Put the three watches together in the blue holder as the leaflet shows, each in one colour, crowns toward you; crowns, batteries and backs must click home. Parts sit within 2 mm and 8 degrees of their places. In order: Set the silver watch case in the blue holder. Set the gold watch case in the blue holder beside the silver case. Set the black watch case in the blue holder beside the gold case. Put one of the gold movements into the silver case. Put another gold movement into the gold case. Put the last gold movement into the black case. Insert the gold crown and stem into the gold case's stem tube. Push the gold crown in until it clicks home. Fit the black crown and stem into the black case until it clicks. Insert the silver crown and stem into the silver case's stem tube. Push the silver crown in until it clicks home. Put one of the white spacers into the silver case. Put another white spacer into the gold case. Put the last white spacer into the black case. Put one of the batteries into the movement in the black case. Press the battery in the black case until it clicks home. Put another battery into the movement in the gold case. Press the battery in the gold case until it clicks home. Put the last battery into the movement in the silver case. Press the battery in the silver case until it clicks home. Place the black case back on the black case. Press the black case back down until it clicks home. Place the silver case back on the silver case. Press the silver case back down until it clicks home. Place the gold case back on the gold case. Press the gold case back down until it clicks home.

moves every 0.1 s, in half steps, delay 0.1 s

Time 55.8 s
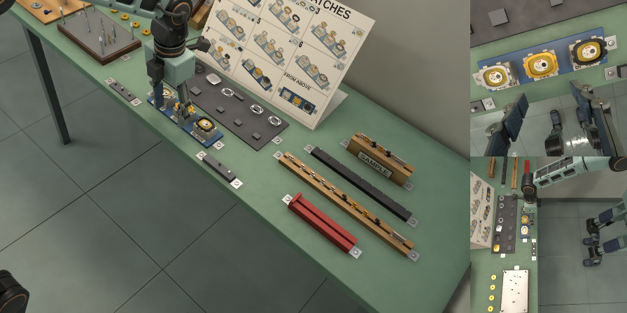C551 R483681427499600501574501433070e429572370

R490500490
R476498476
R456498459
R437500442499500499500
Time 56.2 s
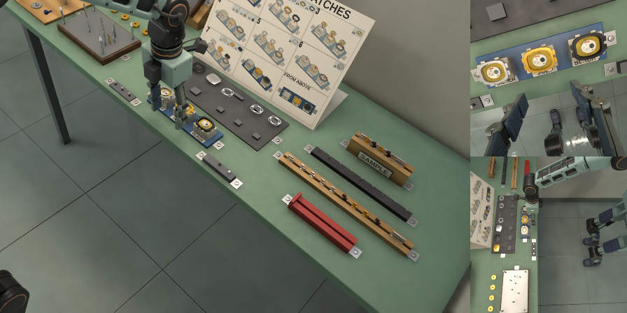C551 R480681425499600501574501433070e427569369

R425510433
R425522433
R432542440
R440560447
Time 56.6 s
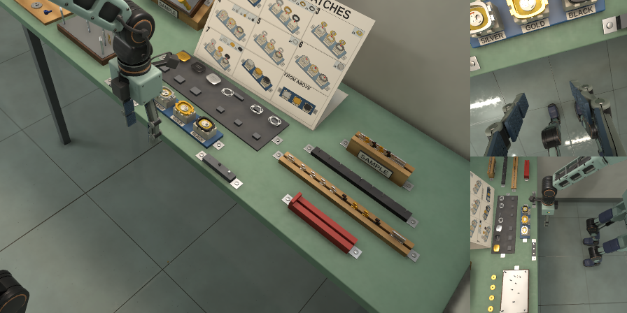C551 R466684411501600501574500433070e419557363

R451576459
R462588470
R470596479
R477600483
